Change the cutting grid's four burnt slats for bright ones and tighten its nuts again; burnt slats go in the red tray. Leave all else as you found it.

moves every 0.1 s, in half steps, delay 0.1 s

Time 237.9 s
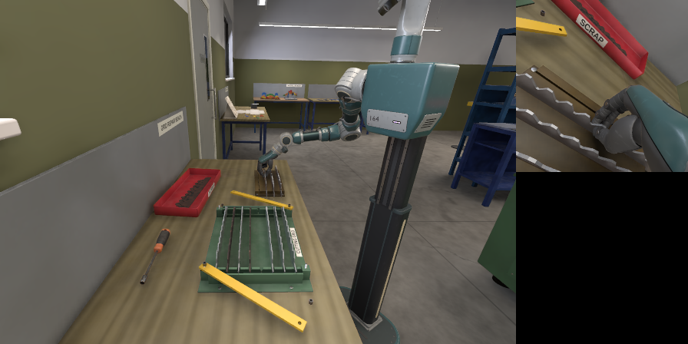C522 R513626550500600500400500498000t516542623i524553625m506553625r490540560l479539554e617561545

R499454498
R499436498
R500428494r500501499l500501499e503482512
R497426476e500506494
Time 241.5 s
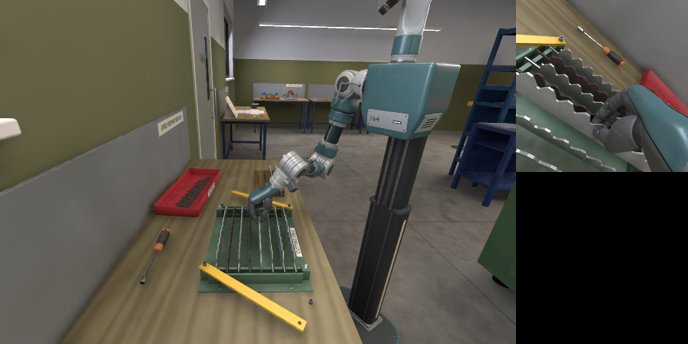C522 R503616425500600500400500498000t516542623i524553625m506553625r490542556l478542551e570590493

R504506499500500506500
R504514499500498513500
R506518500
R504516501
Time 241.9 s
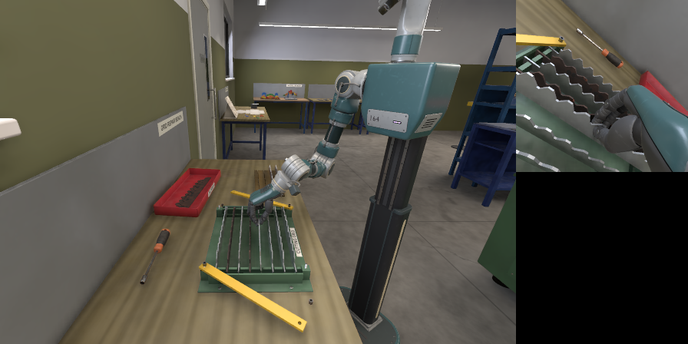C522 R503619425495600500400495497000t516542623i524553625m506553625r490542556l478542551e572591495

R504516499
R503518497
R504520499
R502518501
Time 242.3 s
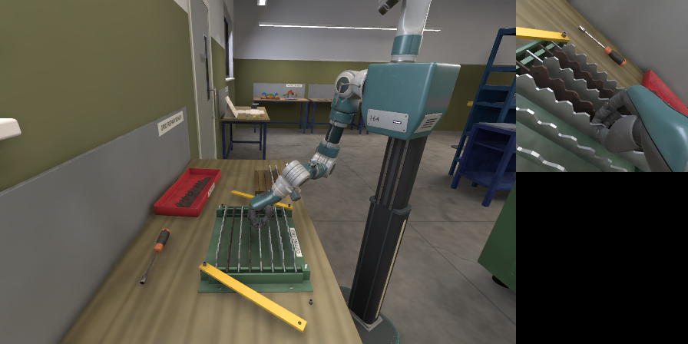C522 R503623425495600500400495498000t516542623i524553625m506553625r490542556l478542551e574591495

R502510499
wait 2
R502500499t504536479i495480489m498481488
Rt501513495i498493497m499493497
Rt500499500i500501500m500501500
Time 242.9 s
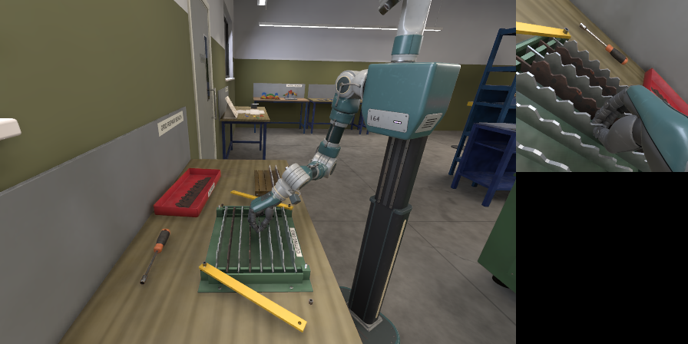C522 R503624425495600500400495498000t515541624i523554625m506553625r490542556l478542551e574591495

Rt500499500i501501500m500501500
Rt500499500i500502500m500502500
R502498499t500499500i500502500m500502500
R502484499499502498500t500496500i500505500m500506500r500499501l500499501
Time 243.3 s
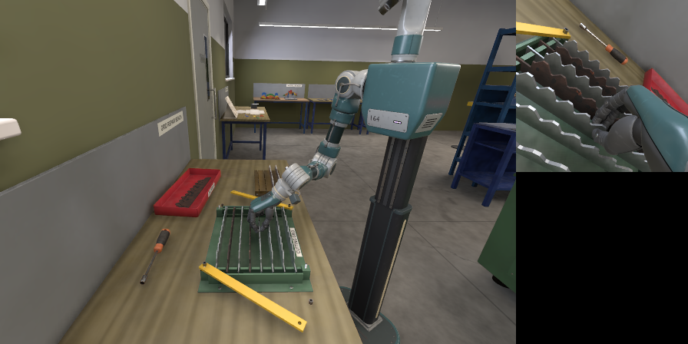C522 R503624425495600500400495498003t515538624i524556625m506555625r490542556l478542551e574591495

R502466499499502496500t500495500i500504500m500507500r500497503l500500503
R499448498500500494500m500505500r500498506l500499504
R493440498502500493500m500501500l501498506
R472458498r500500503e459492483
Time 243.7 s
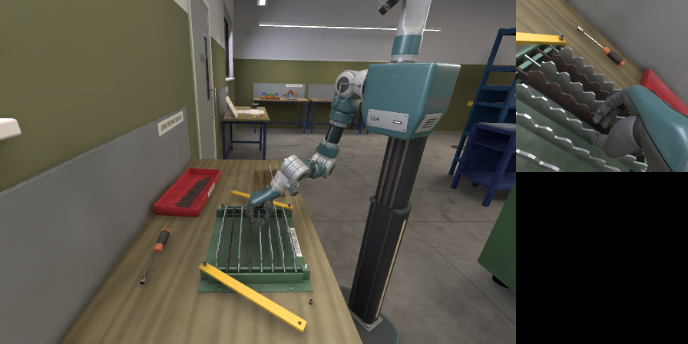C522 R502614425499600500400499498011t515534624i524560625m506561625r490540562l478540557e571590492

R456484499501500498500r500500502l500500502
R465506500r500500502l500500502
R487518500r500500502
R502514499r500500502
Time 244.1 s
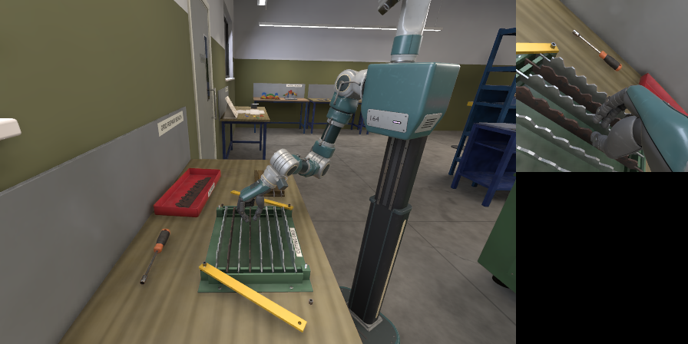C522 R495615425500600500400500498011t515534624i524560625m506561625r490540564l478540559e565589491

Rr500500502
hold
Rl501499500
hold
hold
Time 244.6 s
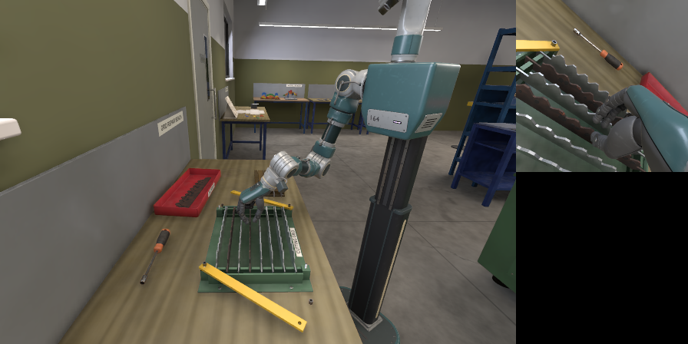C522 R495616425500600500400500498011t515534624i524560625m506560625r490540566l479539559e566589491

hold
R504512499
R504528499
R504532499
R504530499
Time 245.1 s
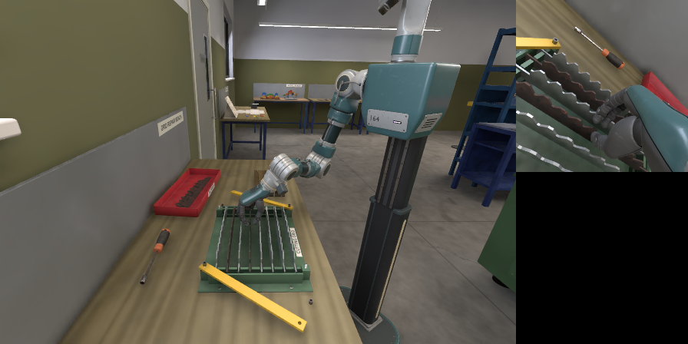C522 R496619425500600500400500498011t515534624i524560625m506560625r490540566l479539559e567590491

R504526499
R504522499
R502514499t500500501
hold
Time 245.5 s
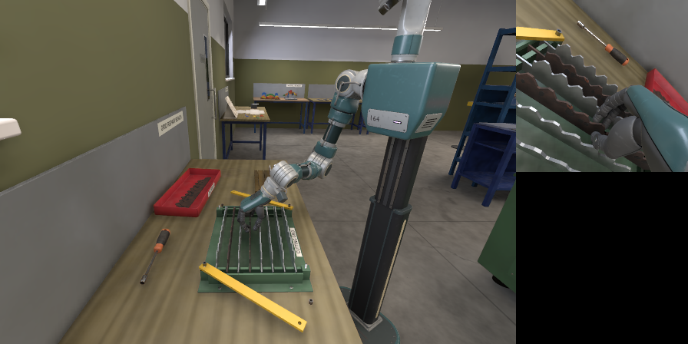C522 R496624425499600500400499498010t515534624i524560625m506558624r490540566l479539559e568590492

R502506499499500498500m501503502
Rt499499500m501504502
Rm501505502
Rt500503500i500498500m500502501
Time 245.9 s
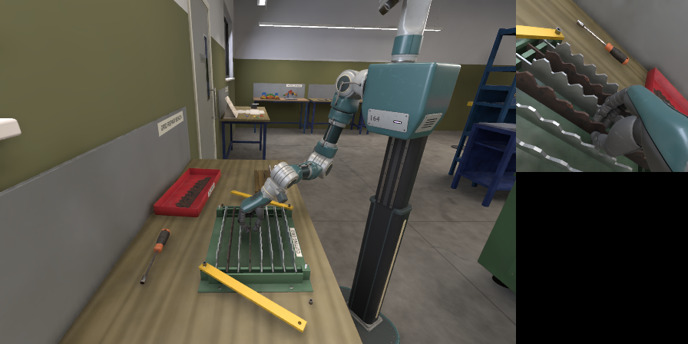C522 R496625425500600500400500499010t515534624i524560625m506558625r490540566l479539559e568590492

Rt500505500i500496500
Rt500505500m500501500
R501502498t500505500i500501500
Rt500505500
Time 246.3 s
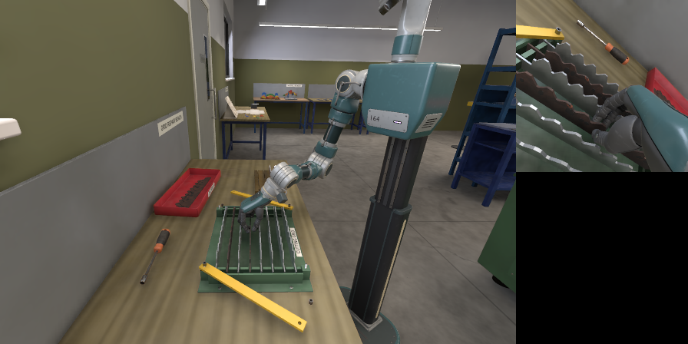C522 R496625425500600500400500499003t515539625i524558625m506557624r490540566l479539559e568590492

Rt500504498i499497499m500499500
Rt502520491i498488496m500491496r500501498l500501499
Rt505536477i496479491m499482490r500500497l500500497
Rt508545466i495475487m499477485
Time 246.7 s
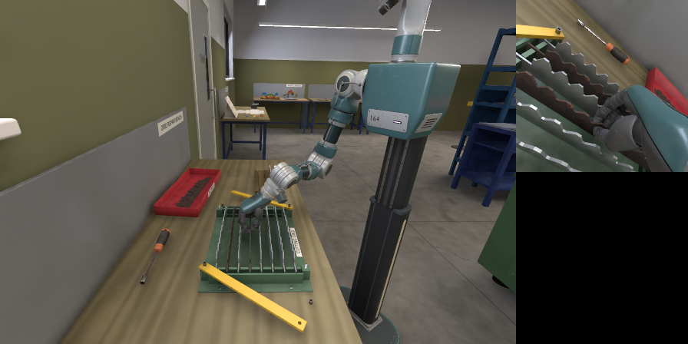C522 R496625425500600500400500499000t515543623i524555625m506555624r490540564l479539558e568590492

Rm498478486r500500497l501500497
R501498498t508544467i495475487r500500497
Rr500500497l501501498
R501496498r500500497l500500498
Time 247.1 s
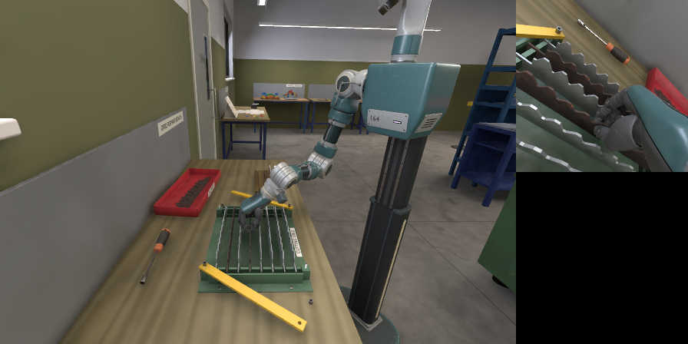C522 R496625425500600500400500499000t515544623i523555625m506555624r491540560l479540554e568590492

R501488498
R501480498m498477485r500501497l500500498
R501472496
R501466498
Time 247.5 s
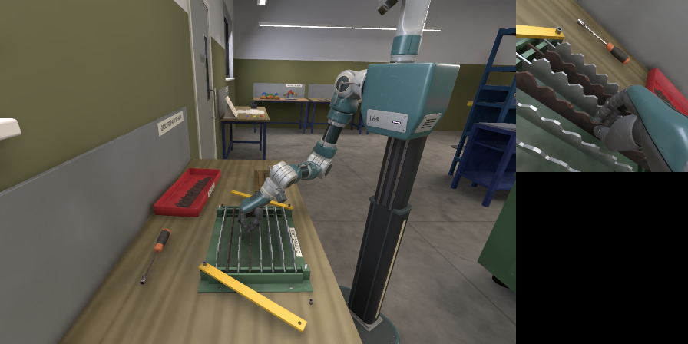C522 R496623425501600500400501499000t515544623i523555625m506555624r491541557l479540552e568590492

R501466498i495475486r499501499l500501499
R502462499
hold
Rt507543468m498478486r500501499l500501499
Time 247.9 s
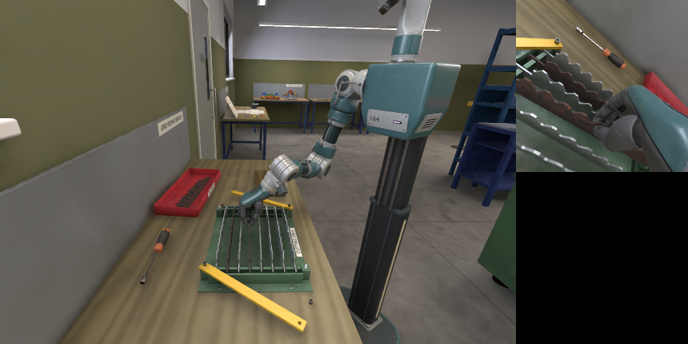C522 R496617424500600500400500498000t516544623i523555625m506555623r490541557l479541552e567590491

hold
hold
hold
hold
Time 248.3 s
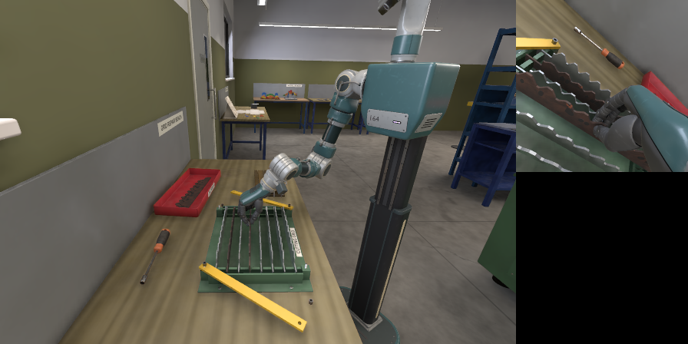C522 R496618425500600500400500498000t516544623i523555625m506555624r490542556l478541551e567590491

R502498499
hold
hold
R504476499
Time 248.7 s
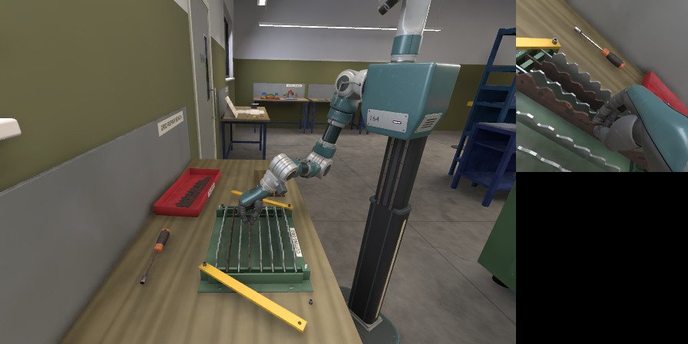C522 R496617425501600500400501498000t516544623i523555625m506555624r490542556l478541551e567590491

R502452499
R499434502e476494497
R493434512e471492500
R475446543500502500500e473490521
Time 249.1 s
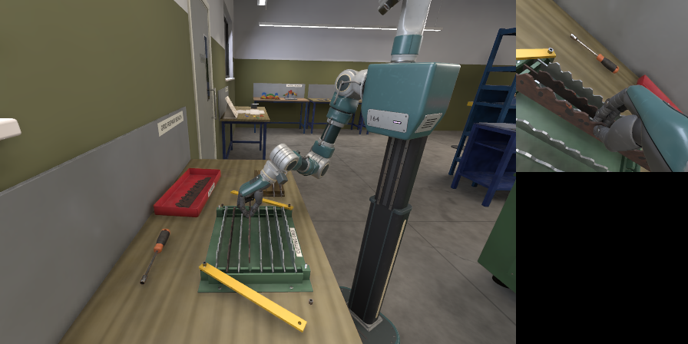C522 R495606426500600500400500498000t516544623i523555625m506555624r490542556l478541551e563589490

R455462574e475488541
R441480597500504500500e478484559
R437492604
R435496605500504500500
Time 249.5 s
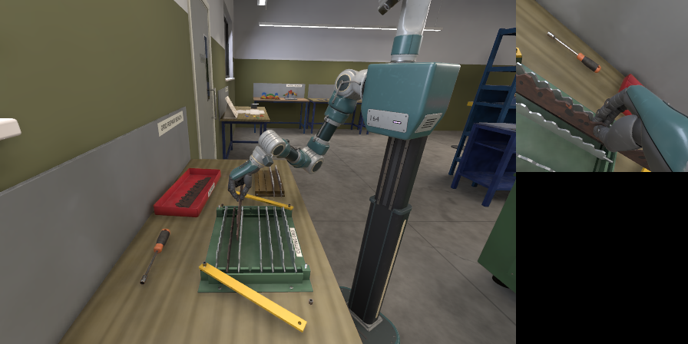C522 R482602445500600500400500501000t516544623i523555625m506555624r490542556l478541551e558585502

R435496605
R436496607501504502500
R436496607501504502500
R436496607500504500500
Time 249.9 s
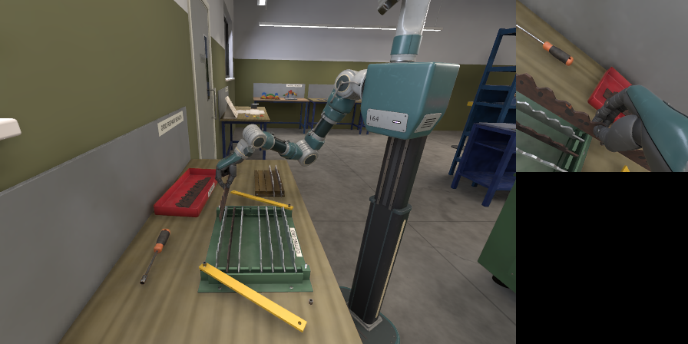C522 R466602471500600500400500503000t516544623i523555625m506555624r490542556l478541551e555581514

R434496607501504502500t507543469i494474486m498477485r500501500
R433496605501504502500
R435496605501504502500
R435494605501504502500
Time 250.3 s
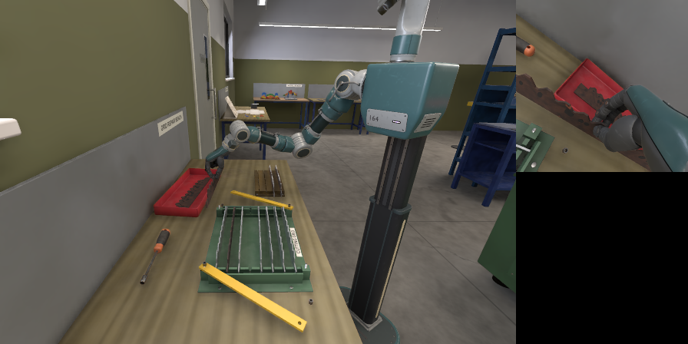C522 R453602491500600500400500505000t516544623i524555625m506555624r490543556l478541551e551574522

R438496606500504500500
R438504602501504502500
R444516592502504501500
R464544563
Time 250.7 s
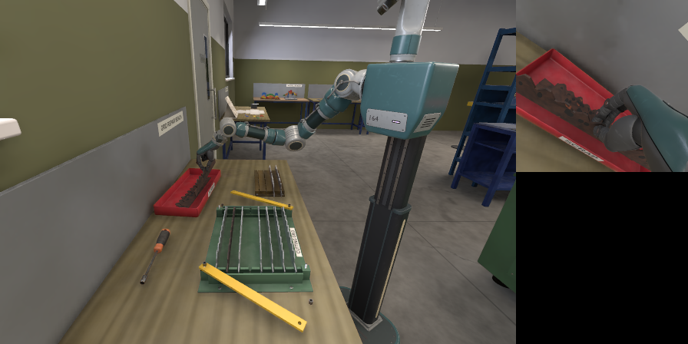C522 R439605513501600500400501508000t516544623i524555625m506555624r490543556l478541551e543567526

R486570529
R500584506
R504578499
R505562496
